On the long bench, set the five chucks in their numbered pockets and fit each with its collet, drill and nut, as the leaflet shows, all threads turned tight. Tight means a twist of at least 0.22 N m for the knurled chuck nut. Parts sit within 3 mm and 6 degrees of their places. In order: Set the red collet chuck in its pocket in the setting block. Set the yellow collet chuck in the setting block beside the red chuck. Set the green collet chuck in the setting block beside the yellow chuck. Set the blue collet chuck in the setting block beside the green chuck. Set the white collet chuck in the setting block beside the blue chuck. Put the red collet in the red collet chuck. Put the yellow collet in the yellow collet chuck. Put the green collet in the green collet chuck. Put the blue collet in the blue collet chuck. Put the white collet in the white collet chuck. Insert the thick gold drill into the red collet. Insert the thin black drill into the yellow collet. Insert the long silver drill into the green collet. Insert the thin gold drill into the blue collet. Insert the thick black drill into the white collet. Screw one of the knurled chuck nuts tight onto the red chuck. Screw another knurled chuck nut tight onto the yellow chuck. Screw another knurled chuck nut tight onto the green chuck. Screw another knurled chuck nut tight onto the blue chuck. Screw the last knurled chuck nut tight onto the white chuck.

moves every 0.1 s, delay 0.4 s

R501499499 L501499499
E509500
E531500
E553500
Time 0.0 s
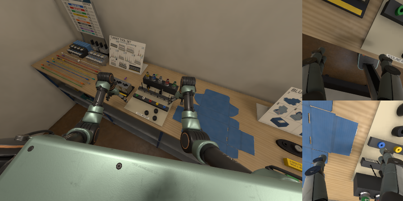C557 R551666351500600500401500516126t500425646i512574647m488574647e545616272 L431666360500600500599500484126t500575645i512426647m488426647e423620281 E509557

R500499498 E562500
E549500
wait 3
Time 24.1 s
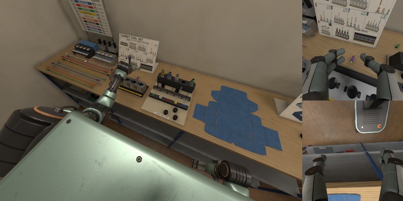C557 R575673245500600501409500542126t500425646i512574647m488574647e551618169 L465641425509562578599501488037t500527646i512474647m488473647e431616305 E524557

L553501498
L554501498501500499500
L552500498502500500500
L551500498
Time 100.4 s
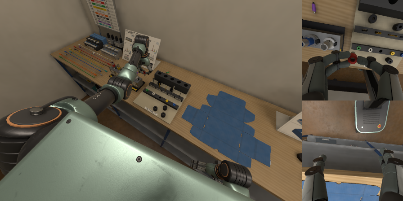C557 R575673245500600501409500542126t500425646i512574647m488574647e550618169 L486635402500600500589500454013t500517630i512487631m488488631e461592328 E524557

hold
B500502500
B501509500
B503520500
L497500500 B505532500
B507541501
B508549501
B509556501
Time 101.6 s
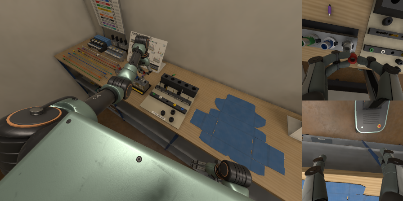C557 R575673246500600501409500542126t500425646i512574647m488574647e552618168 L485636402500600500589500454013t500517630i512487631m488488631e464592326 E524557

B510567501
B510564501
B510559501
B509554501
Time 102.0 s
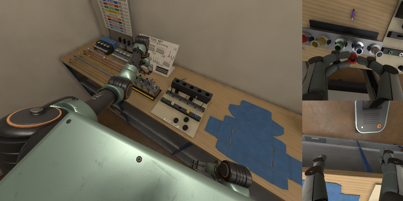C557 R575673245500600501409500542126t500425646i512574647m488574647e553618167 L486636402500600500589500454013t500517630i512487631m488488631e465592326 E524557

B507545501
B505536501
B504526500
B503516500
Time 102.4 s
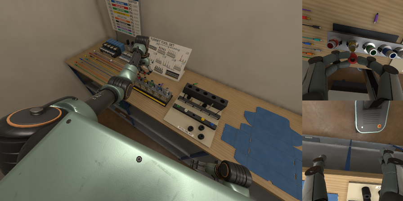C557 R576673245501600501409500542126t500425646i512574647m488574647e553618167 L486636402501600500589499454013t500517630i512487631m488488631e465592326 E524557

hold
hold
hold
hold
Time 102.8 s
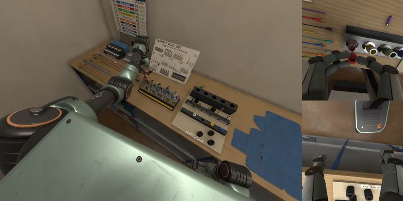C557 R576673245501600501409500542126t500425646i512574647m488574647e553618168 L486636402501600500589499454013t500517630i512487631m488488631e464592326 E524557

hold
hold
hold
hold
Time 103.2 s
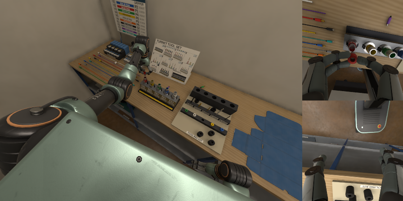C557 R575673245500600501409500542126t500425646i512574647m488574647e550618169 L486635402500600500589500454013t500517630i512487631m488488631e461592328 E524557

hold
L501502499501500501500
L501507500502500502500
L501511500
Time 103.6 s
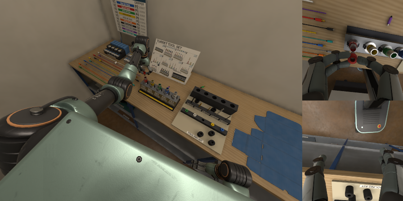C557 R575673245500600501409500542126t500425646i512574647m488574647e551618169 L486636402500600500589499454013t500517630i512487631m488488631e462592327 E524557

L501511500501500501500i500504497m500502499
L501508500
L500504499501500501500
hold
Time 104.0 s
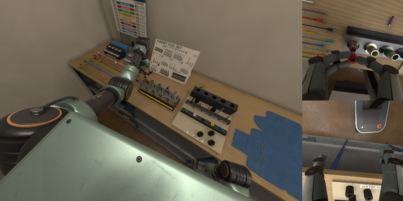C557 R575673245500600501409500542126t500425646i512574647m488574647e550618169 L486638403499600501589502454013t500517630i512487631m488488631e462592327 E524557

Li500503498
L500499499t500498499m500501500
hold
hold
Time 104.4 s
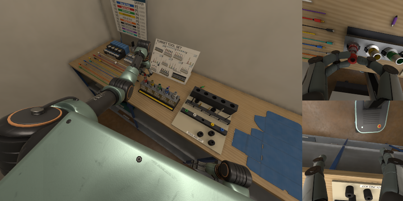C557 R575673245500600501409500542126t500425646i512574647m488574647e550618169 L486641403497600502589503454013t500517630i512487630m488488631e463593326 E524557

hold
L499501499
L499503499499500500500
L499505498
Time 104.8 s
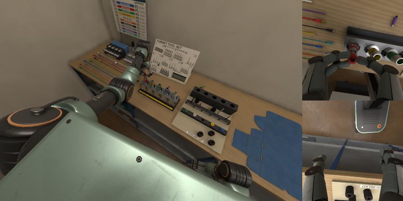C557 R575673245500600501409500542126t500425646i512574647m488574647e550618169 L486641403497600502589503454013t500517630i512487630m488487631e463593326 E524557

L500505499
L500504498
hold
L499499499
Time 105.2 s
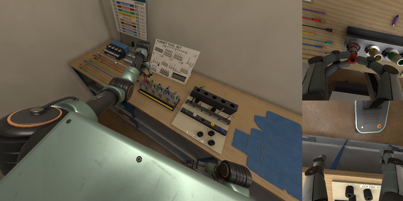C557 R575673245500600501409500542126t500425646i512574647m488574647e550618169 L486643403497600501589503454013t500517630i512487630m488487631e463593327 E524557

hold
hold
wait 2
L500501499
L500504499
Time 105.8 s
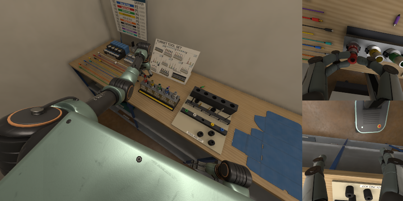C557 R575673245500600501409500542126t500425646i512574647m488574647e550618169 L486644403497600501589503454013t500517630i512487630m488487631e463593327 E524557

L500506498
L500506498
hold
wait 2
Lt500499500i500501500
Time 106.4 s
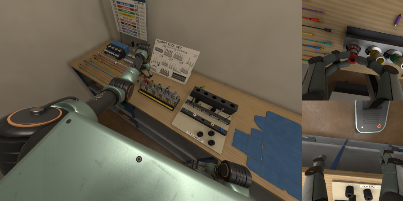C557 R575673245500600501409500542126t500425646i512574647m488574647e550618169 L486646403497600501589503454013t500517630i512487630m488487631e463593326 E524557

Lt500501500i500501500m500501500
Lt500502500i500498500m500498500
L499500499t500503500i500497500m500497500
Lt500504500i500495500m500495500
Lt500505500i500493500m500491500
Lt500503500i500494500m500491500
Lm500495500
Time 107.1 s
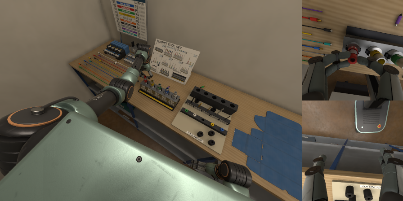C557 R575673245500600501409500542126t500425646i512574647m488574647e550618169 L486647403497600501589503454014t500519630i512487630m488487631e463593326 E524557

Li500498500
hold
L500496499m500501500
L500491499
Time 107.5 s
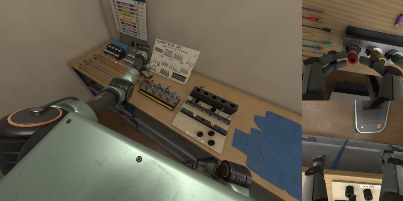C557 R575673245500600501409500542126t500425646i512574647m488574647e550618169 L486647403497600501589503454026t500523630i512480630m488479631e463593326 E524557

L501487497501499500500
L504486492501498500500
L509489485501496500500
L514495478501494500500
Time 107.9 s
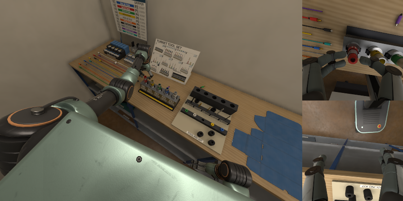C557 R575673245500600501409500542126t500425646i512574647m488574647e550618169 L486647403497600501589503454028t500524630i512478631m488478631e463593326 E524557

L517498475502494499500
L516499478502494499500
L512499483501495500500
L507500489500497500500
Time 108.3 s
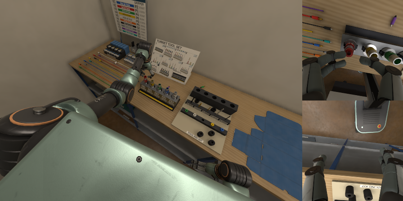C557 R575673245500600501409500542126t500425646i512574647m488574647e551618169 L489642399497600503591504458028t500524630i512478631m488478631e464596324 E524557

L504500494
L501499497
hold
hold
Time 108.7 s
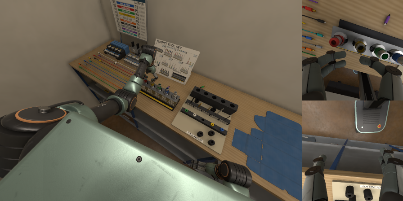C557 R575673245500600501409500542126t500425646i512574647m488574647e550618169 L495642391497600505594504465028t500524630i512478631m488478631e466603318 E524557

hold
B500498497
B499493487
B497485473
B494477458
B493470446
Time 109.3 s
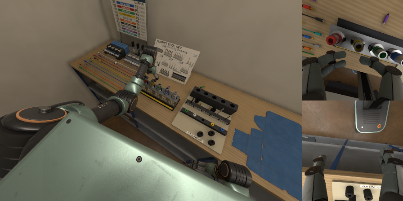C557 R575673245500600501409500542126t500425646i512574647m488574647e550618169 L496642390498600505594504466028t500524630i512478631m488478631e467604317 E524557

B491465436
B490461429
B490460426
B490460426
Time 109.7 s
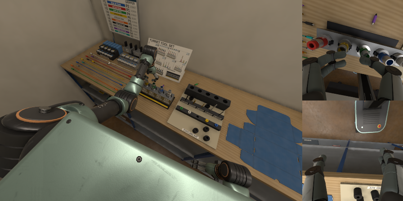C557 R576672245501600500409501542126t500425646i512574647m488574647e552618168 L496642390498600504594503465028t500524630i512478631m488478631e469604315 E524557

B490460426
B491464433
B492468441
B494474452
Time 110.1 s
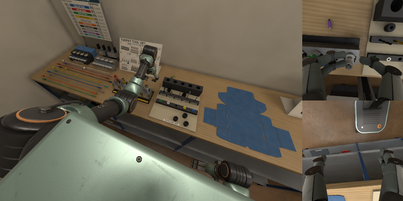C557 R575673245500600501409500542126t500425646i512574647m488574647e550618169 L495642390498600505594504465028t500524630i512478631m488478631e466604317 E524557

B495480463
B497489479
L496500501500499499500
L496500501
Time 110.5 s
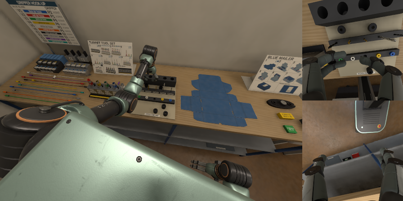C557 R574673245500600501409499542126t500425646i512574647m488574647e549618169 L495642390497600505594504465028t500524630i512478631m488478631e465604317 E524557

hold
hold
hold
hold
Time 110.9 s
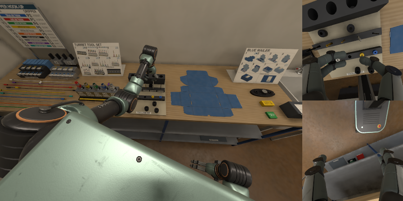C557 R575673246500600501409499542126t500425646i512574647m488574647e549618170 L495642391497600505594504466028t500524630i512478631m488478631e466604318 E524557

hold
hold
hold
L501505496500499500500
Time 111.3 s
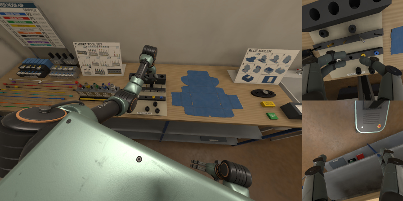C557 R575673245500600501409500542126t500425646i512574647m488574647e551618169 L496642390498600505594503466028t500524630i512478631m488478631e467604316 E524557

L504512490499498500500
L507525482499496499500
L510534476499494499500
L511541472498493499500
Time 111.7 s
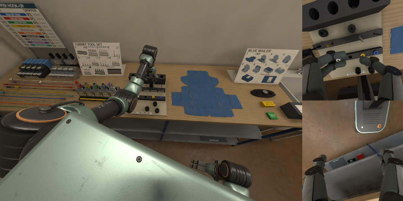C557 R575673245500600501409500542126t500425646i512574647m488574647e551618169 L496642390498600505594503466028t500524630i512478631m488478631e467604317 E524557

L511541473498493499500
L509538477498494499500
L507534482499496499500
L504530488
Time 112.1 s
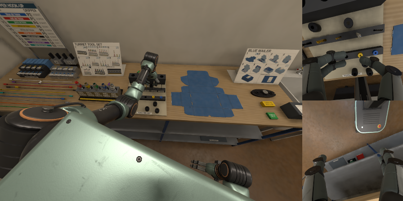C557 R575673245500600501409500542126t500425646i512574647m488574647e550618169 L498652384499600503596502471028t500524630i512478631m488478631e467609311 E524557

L501523495500499499500
L500516498
L499509499
hold
